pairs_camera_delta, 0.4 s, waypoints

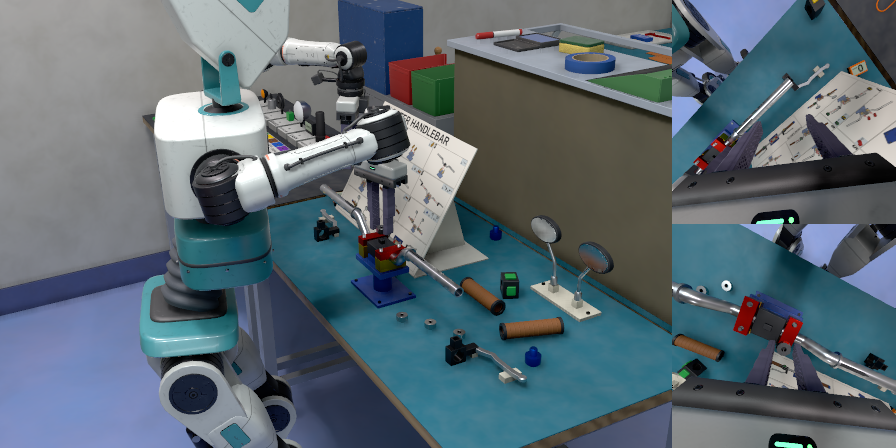R 107 5 1878, 4 91 41, -66 -29 70, 34. L 35 -168 2016, 0 89 45, 18 -44 88, 81. Base. Camera 930, -5 -91 -41

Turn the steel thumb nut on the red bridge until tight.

R: position x=+0 y=+0 z=+0 rotation rx=-2.6 ry=-47.9 rz=-21.8
